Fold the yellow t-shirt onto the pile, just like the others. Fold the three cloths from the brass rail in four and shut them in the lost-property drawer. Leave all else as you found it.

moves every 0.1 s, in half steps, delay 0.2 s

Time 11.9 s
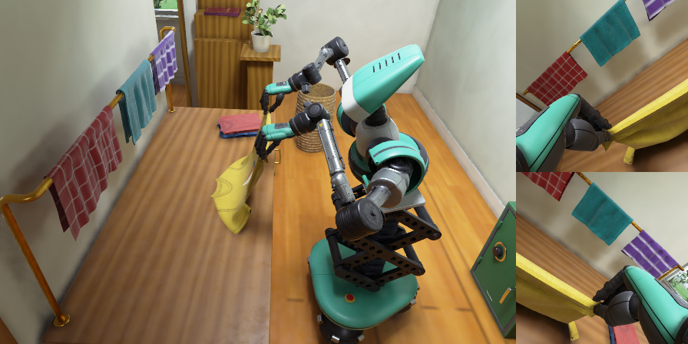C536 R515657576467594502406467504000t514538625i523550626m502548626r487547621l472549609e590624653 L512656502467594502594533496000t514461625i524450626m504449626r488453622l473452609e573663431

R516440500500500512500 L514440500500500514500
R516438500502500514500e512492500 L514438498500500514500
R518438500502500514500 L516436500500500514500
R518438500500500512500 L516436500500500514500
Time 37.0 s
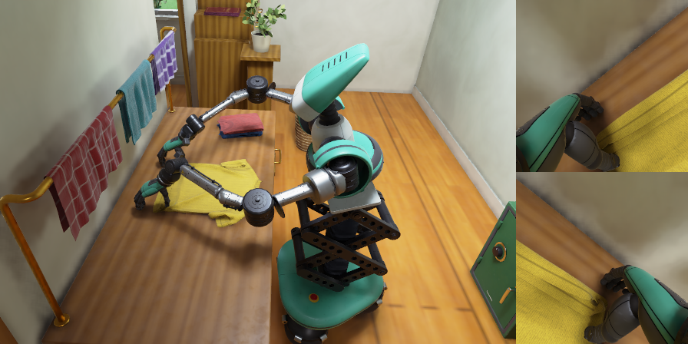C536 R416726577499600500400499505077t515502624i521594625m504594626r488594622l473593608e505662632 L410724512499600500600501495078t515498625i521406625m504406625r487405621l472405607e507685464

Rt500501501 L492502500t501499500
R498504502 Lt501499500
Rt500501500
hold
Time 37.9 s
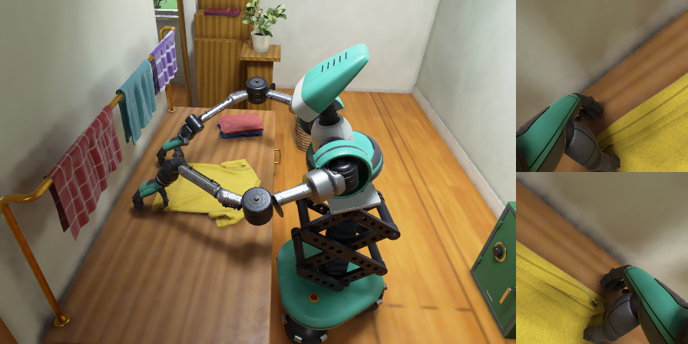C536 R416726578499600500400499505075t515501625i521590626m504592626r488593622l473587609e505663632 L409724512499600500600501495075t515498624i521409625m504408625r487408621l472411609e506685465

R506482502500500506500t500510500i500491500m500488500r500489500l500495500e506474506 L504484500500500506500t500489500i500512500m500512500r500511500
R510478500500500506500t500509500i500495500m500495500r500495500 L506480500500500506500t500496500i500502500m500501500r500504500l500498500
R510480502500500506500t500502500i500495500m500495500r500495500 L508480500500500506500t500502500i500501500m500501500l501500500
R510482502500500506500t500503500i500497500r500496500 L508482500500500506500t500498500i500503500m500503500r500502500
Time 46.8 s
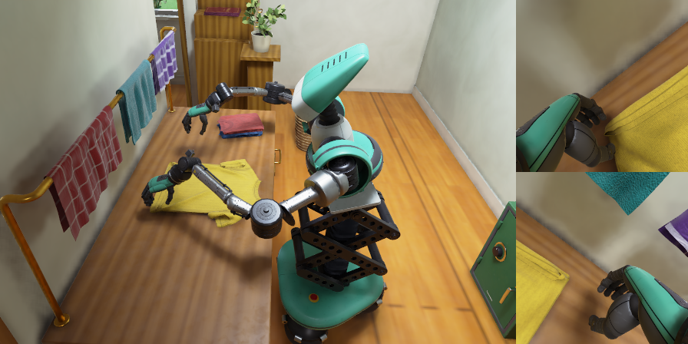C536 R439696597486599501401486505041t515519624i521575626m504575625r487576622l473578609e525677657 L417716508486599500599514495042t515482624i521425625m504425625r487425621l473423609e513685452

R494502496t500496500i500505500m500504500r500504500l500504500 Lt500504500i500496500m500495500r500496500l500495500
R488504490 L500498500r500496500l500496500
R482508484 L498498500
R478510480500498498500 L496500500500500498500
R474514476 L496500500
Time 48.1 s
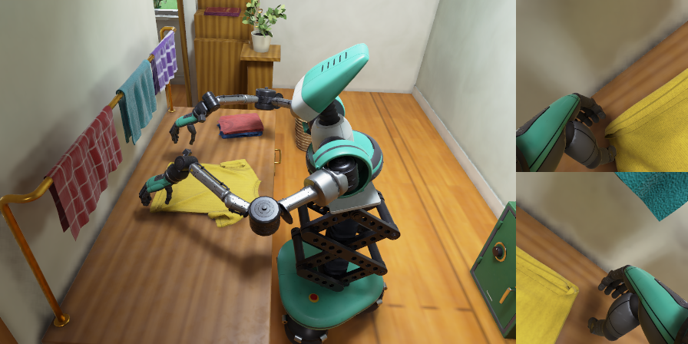C536 R426704587490599500401490505049t515515624i521579626m504579625r487580622l473582609e513680645 L415716508489599501599511495050t515485624i521421625m504420625r487421621l473419609e511684454

R478524482 L494500500500500498500
R478524482 L494500500
R478526482500500500500 L494500500500500498500
R478528482500500498500 L492502500
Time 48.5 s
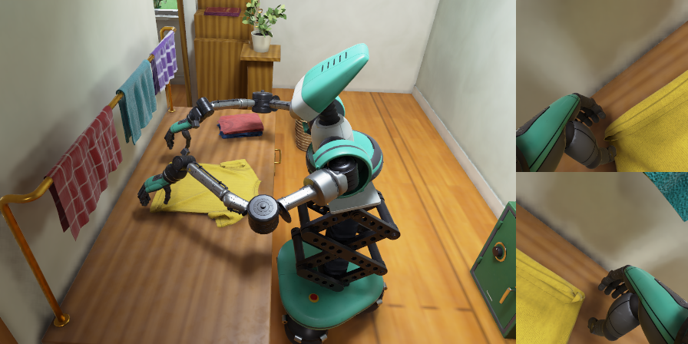C536 R422710583491600500401491505049t515515624i521579626m504579625r487580622l473582609e510682640 L414716508491600501599510495050t515485624i521421625m504420625r487421621l473419609e510684456

R480530482 L492504500500500498500
R482532486500500498500e490504480 L492510502500500498500
R486532490e492504484 L494514500
R492532492e496508490 L496520502
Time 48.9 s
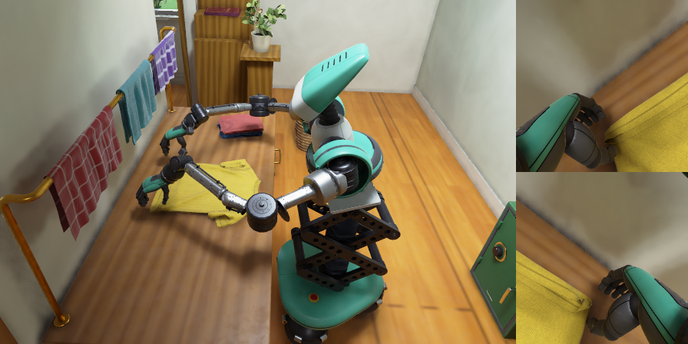C536 R417716580492600500400492505049t515515624i521579626m504579625r487580622l473582609e507684635 L412717508492600501600508495050t515485624i521421625m504420625r487421621l473419609e509684458

R498532498 L500522500
R500526500 L502522500
R500518502 L502516500
R500510500 L500510500
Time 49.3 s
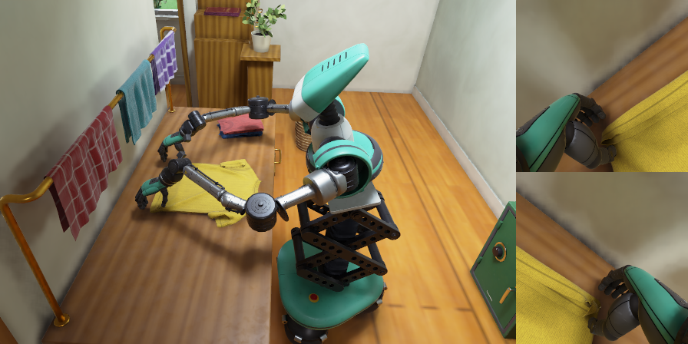C536 R415722578493600500400493505049t515515624i521579626m504579625r487580622l473582609e507685634 L412721509492600500600508495050t515485624i521421625m504420625r487421621l473419609e510685458

hold
hold
hold
R500502502t500506500i500495500m500495500r500495500l500495500 L498500498t500494500i500505500m500504500r500505500l500505500
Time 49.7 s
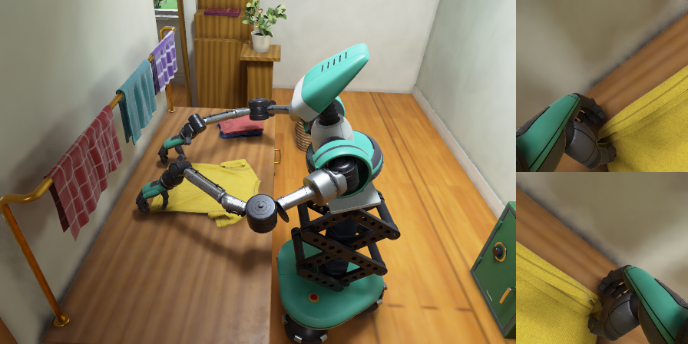C536 R415724578493600500400493505049t515515624i521579626m504579625r487580622l473582609e507686634 L411723509492600500600508495050t515486624i521421625m504420625r487421621l473419609e510686458

R496504502 L496500496
R494504504t500505500i500495500m500495500r500494500l500495500 L494500496i500505500m500504500r500505500l500505500
R494500504t500504500i500494500m500495500r500494500l500495500 L494498496t500496500i500505500m500504500r500505500l500505500
R494500502t500503500i500494500m500495500r500494500l500495500 L494498496t500496500i500505500m500504500r500505500l500505500
R494498500t500503500i500494500m500495500r500494500l500495500 L494498498i500504500m500504500r500505500l500505500
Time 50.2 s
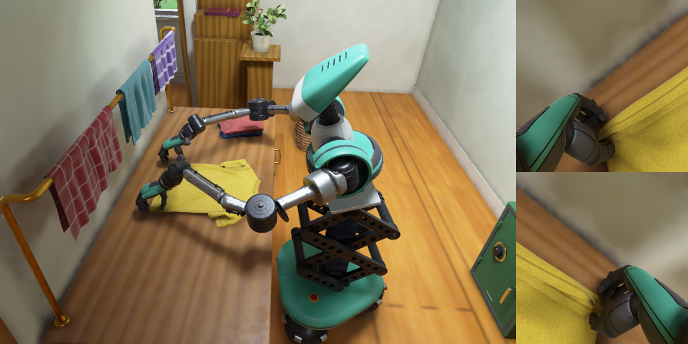C536 R414725579493600500400493505037t515521624i521573626m504573625r487573622l473575609e507686634 L410724508492600501600508495039t515480624i521427625m504425625r487427621l473425609e509686459

R494498500t500503500i500494500m500495500r500494500l500495500 L494500500t500496500i500504500m500504500r500505500l500505500
R494498500t500504500i500494500m500495500r500494500l500495500 L494500500t500496500i500504500m500504500r500505500l500505500
R494500500t500504500i500494500m500495500r500494500l500495500 L494500500t500496500i500504500m500504500r500505500l500505500
R494500500t500504500i500494500m500495500r500494500l500495500 L494498500t500496500i500504500m500504500r500505500l500505500
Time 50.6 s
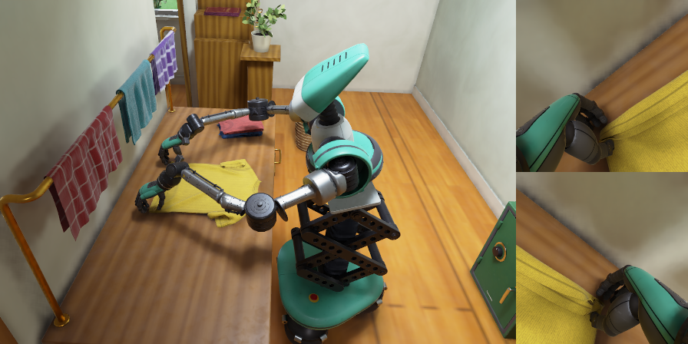C536 R413725579493600500400493505026t515525624i521565626m504566625r487565622l472568609e507686633 L409724508492600501600508495029t515475624i521433625m504431625r487434621l472432609e509686460

R494498502t500504500i500494500m500495500r500494500l500495500 L494498500t500496500i500504500m500504500r500505500l500505500
R494498500t500504500i500494500m500495500r500494500l500495500 L494498500t500495500i500505500m500504500r500505500l500505500
R494498500t500504500i500494500m500495500r500494499l500495500 L494500500t500495500i500505500m500504500r500505500l500505500
R496500500t500505500i500493500m500495500r501494499l500495500 L494500500t500495500i500505500m500504500r500505500l500505500
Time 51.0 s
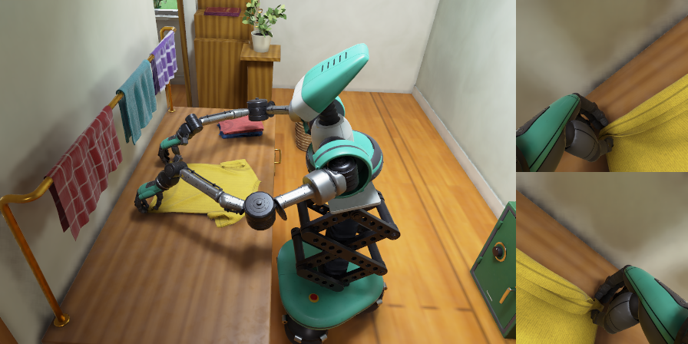C536 R412725579493600500400493505014t515530624i521557626m504560625r487557622l472562609e506686632 L408723508492600501600508495019t515471624i521438625m504436625r487440621l472438609e508685461

R496498500t500505500i500493499m500495500r501494500l500495500 L494500500t500495500i500505500m500504500r500505500l500505500
R494498500t500505500i500493498m500495500r500495500l500494500 L494498500t499495500i500505500m500504500r500505500l500505500
R496498500t500505500m500495500r500495500l500494500 Lt499495500i500505500m500504500r500505500l500506500
Rt500506500m500495500l501494500 Lt500494500i500506500m500504501r500505500l500506500
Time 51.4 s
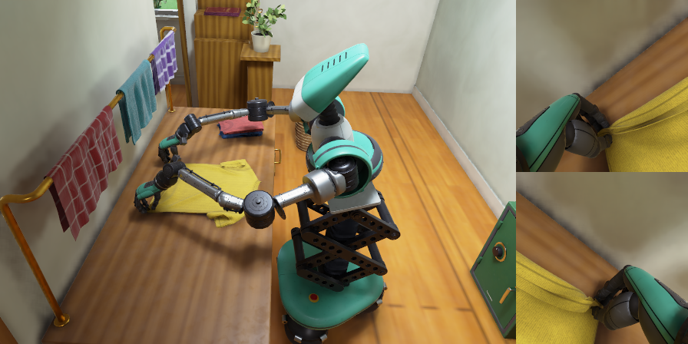C536 R410725579493600500400493505002t515534625i521550625m504554626r488550622l472555609e506686631 L406724508492600501600508495008t515465625i521444626m504441625r487446622l472445609e508685463

Rt500507500m500494500 Lt500494499i500506499m500505500r500505500
Rt500508499 Lt500493499i500507498m500505500
Rt500511497i499495498m500497498 Lt500492499m500506499l501501500
Rt502522491i498488495m500494496 Lt500496499i500503499m500506499
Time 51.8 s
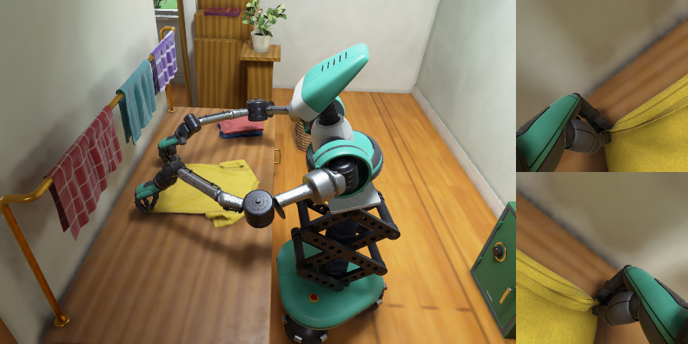C536 R410725579493600500400493505000t515537626i522551626m504549626r488547622l473549609e506686631 L406723508492600501600508495001t515463625i521448626m504445626r487452622l472450609e508685463

Rt503532485i497482492m501492495 Lm500507499
Rt504533484i497480491m501491495 Lt501489497i499506498m501503498
Lt502477492i498511496m501504497
R500496500 L502496500t504467486i498517493m501507495
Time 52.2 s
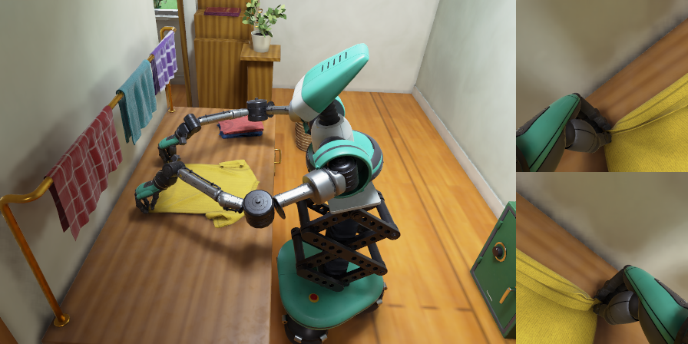C536 R410725580493600500400493505000t515540625i523551626m504548625r488547622l473549609e506686631 L406723508492600501600508495000t515463626i522448626m504449626r487453622l473451609e508685463

R500492500 L502492500t504465484i498519492m501509495
R500484502500500502500 L500486498i500520491
R502478504 L502480496500500502500
R502474504500500504500 L502474496500500504500
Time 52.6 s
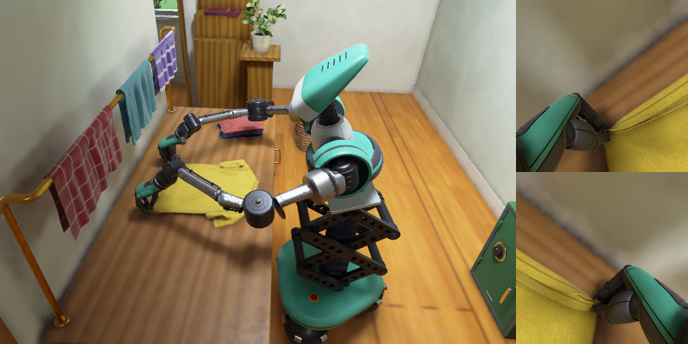C536 R410724580492600500400492505000t515540625i522551626m502547625r488547622l473549609e506686631 L406722508492600501600508495000t514460625i519447626m505447626r487453622l473451609e508685463

R502474502500500504500 L504472496500500504500
R502474504500500504500 L502472496500500504500i497520491
R504472506500500504500 L504472496500500504500
R504474504500500504500 L504474496500500504500
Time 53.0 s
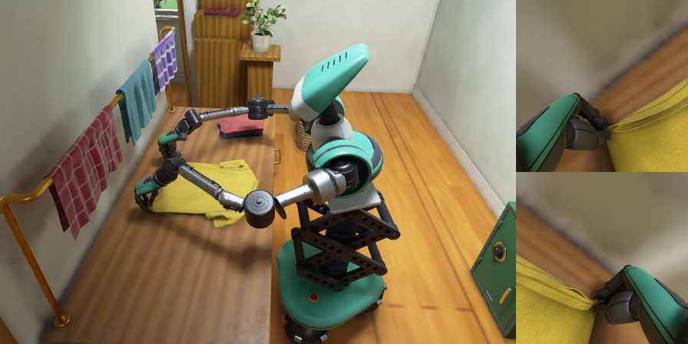C536 R410719580490599500401490505000t515540625i522551626m502547625r488547622l473549609e506684632 L407717507490599501599510495000t515460625i522447626m505447626r487453622l473451609e508683461

R506474504500500504500 L506474496500500504500
R506480502500500504500 L506480496500500504500
R504484502 L504484496500500504500
R502490502 L502492498
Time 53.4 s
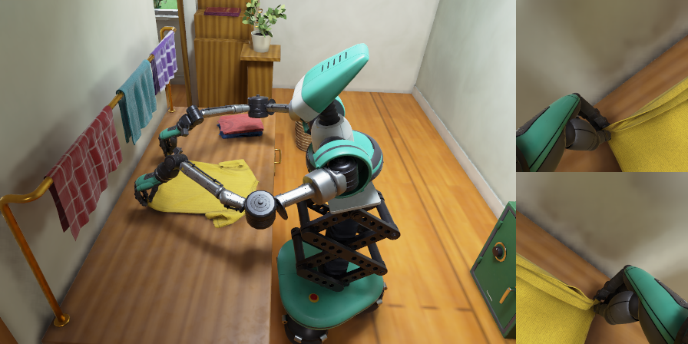C536 R411714581487599500401487505000t515540625i522551626m502547625r488547622l473549609e507683634 L407712506487599501599513495000t515460625i522447626m505447626r487453622l473451609e509682458

hold
hold
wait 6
R498502500500500496500 L498500500500500496500
R494504500500500492500 L494502500500500490500
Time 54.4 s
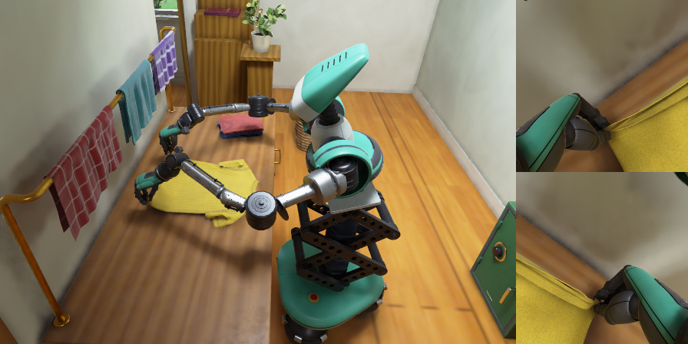C536 R411713581487599500401487505000t515540625i522551626m502547625r488547622l473549609e507683634 L408711506486599501599514495000t515460625i522447626m505447626r487453622l473451609e509682458

R490506500500500486500 L488506498498500484500
R486510498500500480500e482484468 L486510498498500480500
R484514500500500476500e479480460 L484512498500500478500
R484514500500500476500 L484514500500500478500
